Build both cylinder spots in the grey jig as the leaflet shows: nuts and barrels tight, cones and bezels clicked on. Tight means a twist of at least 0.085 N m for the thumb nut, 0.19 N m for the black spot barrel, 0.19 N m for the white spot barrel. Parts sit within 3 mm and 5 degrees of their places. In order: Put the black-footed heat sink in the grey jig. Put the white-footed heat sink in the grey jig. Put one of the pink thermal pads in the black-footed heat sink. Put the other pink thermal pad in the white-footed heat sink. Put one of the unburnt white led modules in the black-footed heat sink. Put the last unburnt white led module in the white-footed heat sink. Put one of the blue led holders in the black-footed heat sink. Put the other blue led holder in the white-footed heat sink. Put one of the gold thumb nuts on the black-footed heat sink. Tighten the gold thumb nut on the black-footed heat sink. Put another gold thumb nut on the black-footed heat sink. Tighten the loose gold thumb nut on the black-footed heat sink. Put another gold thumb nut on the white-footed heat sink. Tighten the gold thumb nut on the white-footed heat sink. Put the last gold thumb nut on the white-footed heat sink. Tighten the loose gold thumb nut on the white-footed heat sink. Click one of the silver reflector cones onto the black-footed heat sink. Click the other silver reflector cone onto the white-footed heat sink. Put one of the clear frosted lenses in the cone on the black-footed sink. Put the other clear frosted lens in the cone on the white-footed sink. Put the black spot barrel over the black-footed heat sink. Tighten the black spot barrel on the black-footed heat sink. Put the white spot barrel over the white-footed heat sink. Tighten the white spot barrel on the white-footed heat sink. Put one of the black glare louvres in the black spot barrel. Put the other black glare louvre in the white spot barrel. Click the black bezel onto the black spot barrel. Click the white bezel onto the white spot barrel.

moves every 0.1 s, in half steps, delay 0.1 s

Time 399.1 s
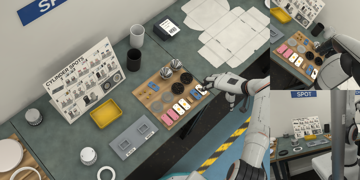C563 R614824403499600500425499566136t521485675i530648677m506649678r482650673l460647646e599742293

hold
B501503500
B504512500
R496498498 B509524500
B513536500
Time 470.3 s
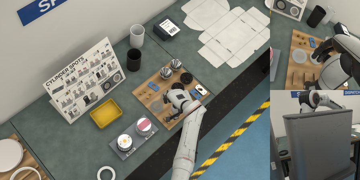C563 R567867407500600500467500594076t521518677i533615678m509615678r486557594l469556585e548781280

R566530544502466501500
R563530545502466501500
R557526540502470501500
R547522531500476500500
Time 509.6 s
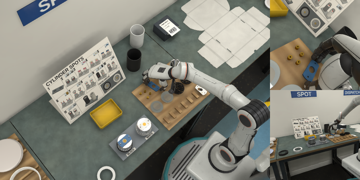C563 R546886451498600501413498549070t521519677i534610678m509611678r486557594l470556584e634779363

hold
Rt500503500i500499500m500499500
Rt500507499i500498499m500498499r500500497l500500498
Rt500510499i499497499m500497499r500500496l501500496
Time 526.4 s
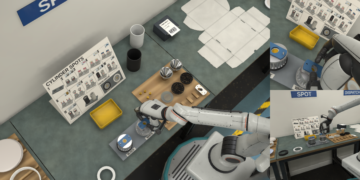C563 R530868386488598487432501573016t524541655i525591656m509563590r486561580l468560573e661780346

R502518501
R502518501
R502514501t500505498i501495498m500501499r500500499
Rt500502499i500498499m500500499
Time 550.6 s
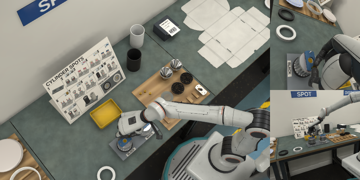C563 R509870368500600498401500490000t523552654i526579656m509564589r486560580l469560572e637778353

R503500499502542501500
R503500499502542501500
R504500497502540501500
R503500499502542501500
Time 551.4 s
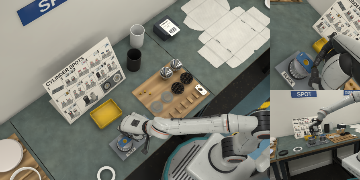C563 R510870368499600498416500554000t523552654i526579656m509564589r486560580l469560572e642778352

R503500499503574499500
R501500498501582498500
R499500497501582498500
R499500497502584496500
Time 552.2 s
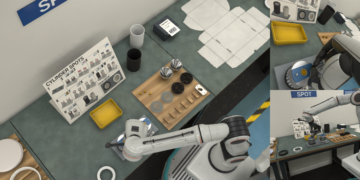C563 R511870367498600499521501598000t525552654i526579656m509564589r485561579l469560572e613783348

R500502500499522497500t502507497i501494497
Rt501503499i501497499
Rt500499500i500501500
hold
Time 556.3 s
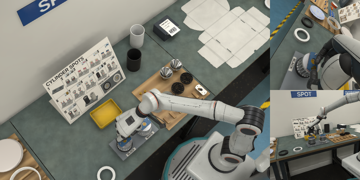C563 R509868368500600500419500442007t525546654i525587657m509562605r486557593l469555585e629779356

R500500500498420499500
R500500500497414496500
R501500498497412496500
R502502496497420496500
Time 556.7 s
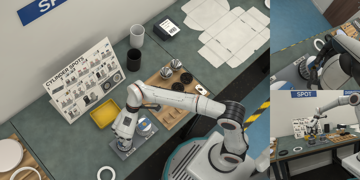C563 R509868367498600500469500405007t525546654i525587657m509562605r486557593l469555585e612784363

R501504498499444497500
R502506501499468497500
R503504499499486497500
hold
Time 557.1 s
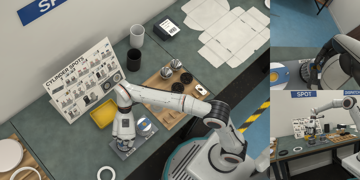C563 R509870367498600499505499400007t525546654i525587657m509562605r486557593l469555585e600790367

hold
Rt500503500i501496500
Rt500505500i501495500
Ri501495500
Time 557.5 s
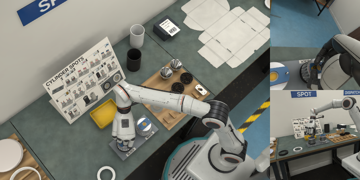C563 R508870367499600499506499400005t525548654i526585657m509562605r486557593l469555585e599790367

Rt500498500i500495500
Ri500495500
Rt500499500i500499500
R504498502t500504499i500497498m500500498r500500499l501501498
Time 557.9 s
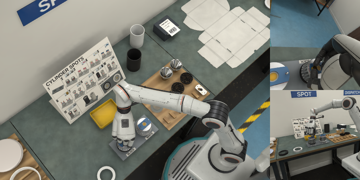C563 R508870367499600499505499400002t525547654i526580657m509562605r486557593l469555585e599790367

Rt501507498i501495497m500499495r500500496l501501496
Rt501505498i501496497r500500496
Rt500505499i501495498m500500495r500500496l501501496
Rm500500495r500500496l501501496
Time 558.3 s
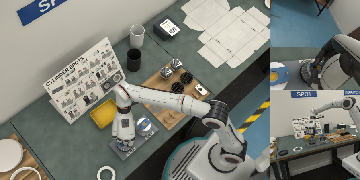C563 R509870367499600499505499400000t525550654i526580656m509561600r486557590l470556581e599790367

Rm500500496r500501496
Rt501505498m500500496r500501496l500501497
R502498501500510500500t501506498i501493497m500500496r500501496l500501497
R502498501500542500500m500500496r500501496l500501497
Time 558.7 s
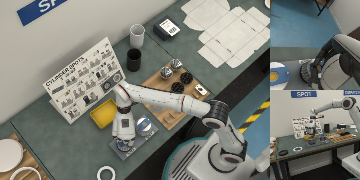C563 R509870367499600499505499400000t524550654i526580657m509561594r486557584l470558576e599790367

R503498504500572500500m500501497l500501497
R505498503499584502500t501507497i501493496m500501497r499502498
R505498504498586504500t501508497i501492496m500502498r499502498
R505498503500586504500t501509497
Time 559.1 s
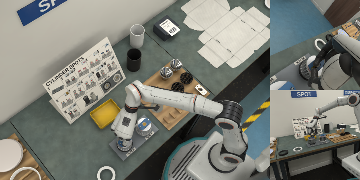C563 R509870367501600499454500411000t524551654i526579656m509562590r486559581l469559573e610784364

R505498503500584504500r500502499
R506498501500574504500i502491496
R506498501503566504500
R504498500503558504500
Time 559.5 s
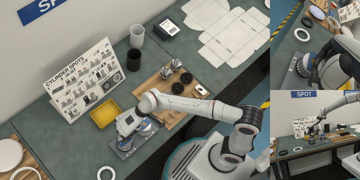C563 R509870368501600498412500453000t524551654i526579657m509563589r486561580l469559573e628779357

R504500500503552504500
R504500500501548503500
R504500500501544503500
R505500498502542501500
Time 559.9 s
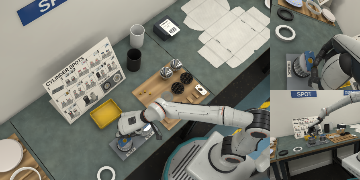C563 R509870368500600498400500491000t524551654i526579657m509563589r486561580l469559573e638778353

R505500498502542501500
R503500499502542501500
R503500499502542501500
R503500499501542498500
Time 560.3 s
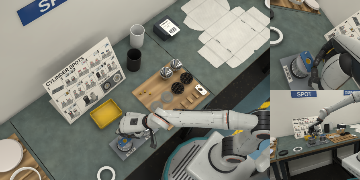C563 R510870368499600498403500523000t524551654i527579657m509563589r486561580l469559573e642778352

R504500497501544498500
R503500499503546499500
R503500499503550499500
R503500499501562498500
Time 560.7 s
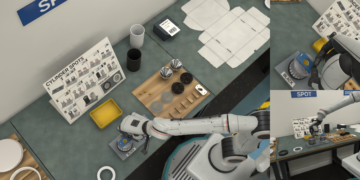C563 R510870368499600499416500555000t524551654i526579657m509563589r486561580l469559573e641778352

R503500499501574498500
R501500498501580498500
R501500498501584498500
R502500496502586496500
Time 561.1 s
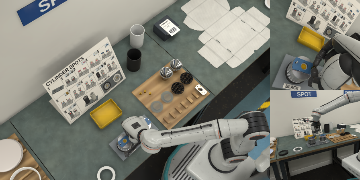C563 R511870368498600498459501591000t524551654i526579657m509563589r486561580l469559573e632778351

R502500496502586496500
R502502496500586496500
R502502496500582496500
R501502498499552497500
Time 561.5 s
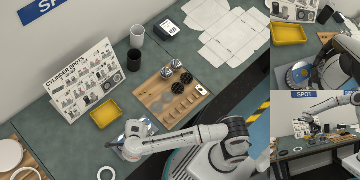C563 R511870367498600499523501597000t524552654i526579657m509563589r486561580l469559573e613783348

R501502498499518497500t502506497i501493496
Rt501502499i500497499
Rt500499500i500501500
Ri500501500
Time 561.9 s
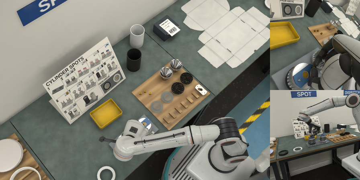C563 R511870367499600499538501593000t525551654i526580658m509563589r486561580l469559573e605786347

Rt499498500i500501499
Rt500497500i500501499
Rt500494500i500505499m500500502r500499501l500499501
Rt500496500i499507499m500499508r500499502l500499502
R502498501t500499500i499505500m500498510r500497509l501497507
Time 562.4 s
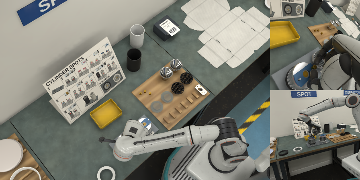C563 R511870367499600499538501593007t524546654i526585656m509563591r486560581l469558573e605786347

Ri499501500m499499510r500498506l501499505
Rm499500507l501499503
Rm500500503r500500503l500500502
Ri500499500m500500503l500500502
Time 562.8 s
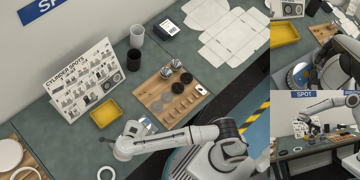C563 R511870367499600499538501593007t524546654i525588656m509561603r486558587l469556579e604786347

Rr500500503l500500502
Rr500500503l501500502
Rr500500503l501500502
R502494501500486500500l501500502
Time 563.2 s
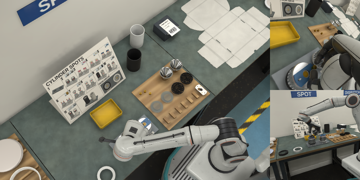C563 R511870367499600499538501593007t524546654i525588657m509561605r486558592l469556582e604786347

R502490501501468498500r500499502l500500502
R504490502501446498500l500499502
R503496504500426500500
R503496504499414502500
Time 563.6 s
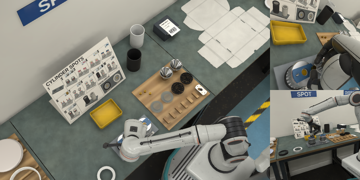C563 R511869367501600500507500600007t524546654i525588657m509561605r486557594l469556585e611783347

R503496504498412504500
R501496503498414504500
R501496503498416504500
R501496503498424504500
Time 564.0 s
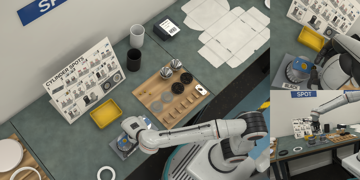C563 R510869368502600500444501583007t524546654i525588657m509561605r486557594l469555585e630779351

R501496503498434504500
R501496503498440504500
R501496503498448504500
R501496503498456504500
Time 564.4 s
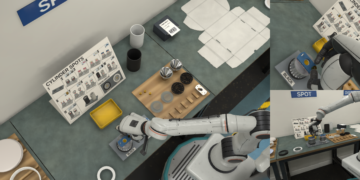C563 R510869368502600500411502545007t524546654i525588657m509561605r486557594l469555585e640778352

R501496503498458504500
R501498503498458504500
R500498504499460502500
R500498504497460501500
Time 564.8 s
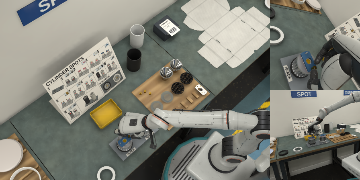C563 R510869368501600500401501514007t524546654i525588657m509561605r486557594l469555585e642778352

R501498503497458501500
R499498502497458501500
R500498500498454499500
R500498500498448499500
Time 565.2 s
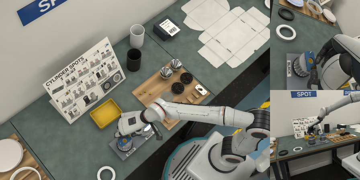C563 R509869368501600501402501481007t524546654i525588657m509561605r486557594l469555585e638778353

R499498502497446501500
R497500501496440500500
R498500499496432498500
R500500500498424499500
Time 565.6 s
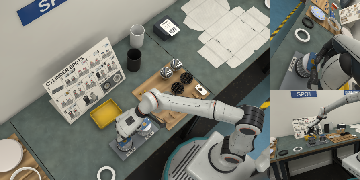C563 R509869368500600500420500441007t524546654i525588657m509561605r486557594l469555585e629779356

R500498500497418496500
R501498498497416496500
R501500498497414496500
R501502498497422496500
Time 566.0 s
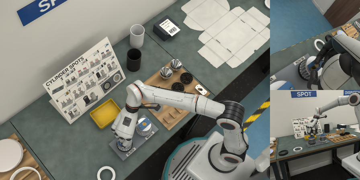C563 R509868367498600500470500405007t524546654i525588657m509561605r486557594l469555585e612784363

R501506498499446497500
R503506499499470497500
R503502499499488497500
R502500501
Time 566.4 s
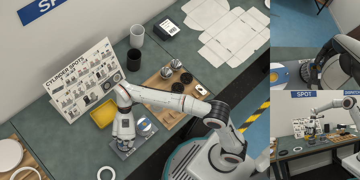C563 R508869367498600499505500400007t524546654i525588657m509561605r486557594l469555585e600790367

hold
Rt500504500i500495500
hold
Rt500504500i501495500
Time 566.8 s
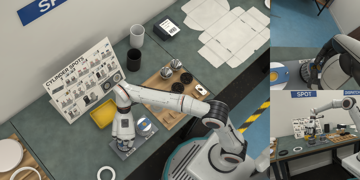C563 R508870367499600499505499400004t524549654i525586657m509561605r486557594l469555585e599790367

Rt500499501i501495500
Rt500497500i501495500
Ri500494500
Rt500503499i500498498r500500499l501500499
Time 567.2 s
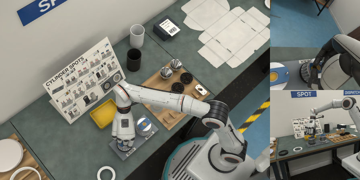C563 R508870367499600499505499400002t524548655i526580657m509561605r486557594l469555585e599790367

Rt501506498i501497497m500500496r500500496l501501496
Rm500500495
Ri500496499r500500496l501501496
Rt500504499m500500495r500500496l501501496
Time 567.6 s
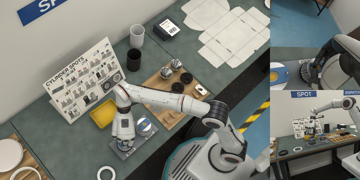C563 R508870367499600499505499400000t524550654i527579656m509561601r486557590l470556581e599790367

Ri500496498r500500496
Rt501505499i501495498m500500496r500501496l500501497
R504498502500512500500t501506498m500500496r500501496l500501497
R504498502500546500500m500500496r500501496l500501497
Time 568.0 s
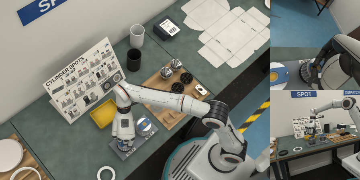C563 R508870367499600499504499400000t524550654i526579657m509562596r486557585l470558577e599790367

R505500503500574500500t501506498i501494497m500500496r499501496l500501497
R505498503499584502500t501507497m500501497r499501497
R505498503500586504500t502508497i501493496r499502498l500501498
R505498503500586504500t502509497i501492496m500502498
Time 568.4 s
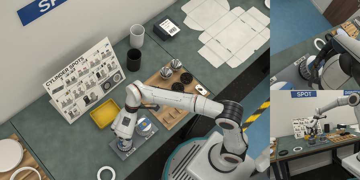C563 R509870367501600499452500412000t523551654i526578656m509562591r486558581l469559573e611784364

R505498503500582504500r500502499
R506498501500574504500r500502499
R506498501503566504500
R504498500503558504500
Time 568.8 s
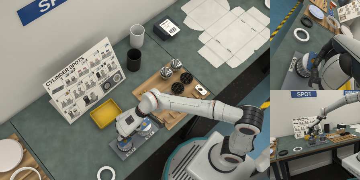C563 R509870368501600498411500454000t523551654i526579657m509564589r486561580l469560572e628779357

R504500500503550504500
R504500500501546503500
R504500500502544501500
R504500500502544501500
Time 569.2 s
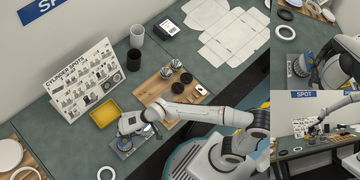C563 R509870368500600498400500491000t523551654i526579657m509564589r486561579l469560572e638778353

R504500497502542501500
R504500497502540501500
R503500499502540501500
R503500499502542501500
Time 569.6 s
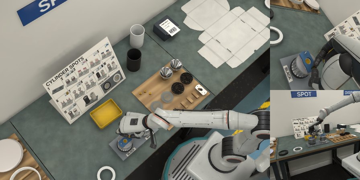C563 R510870368499600499403500523000t523551654i526579657m509564589r486561579l469560572e642778352

R503500499500546500500
R501500498501546498500t503509496
R501500498501550498500
R501500498501562498500
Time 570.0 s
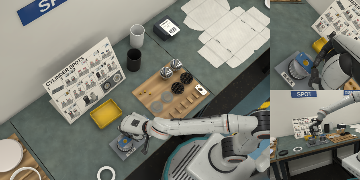C563 R510870368499600498417500556000t523551654i526579657m509564589r486561579l469560572e642778352

R504500497501576498500
R502500496504582497500
R499500497502584496500
R499500497501584498500
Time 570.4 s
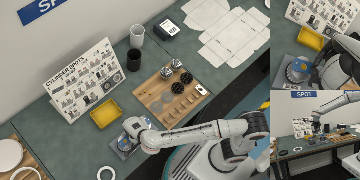C563 R511870368498600499461500592000t523551654i526579657m509564589r486561579l469560572e631778351

R502502496502586496500
R502502496500586496500
R499502497499580497500
R501502498499548497500
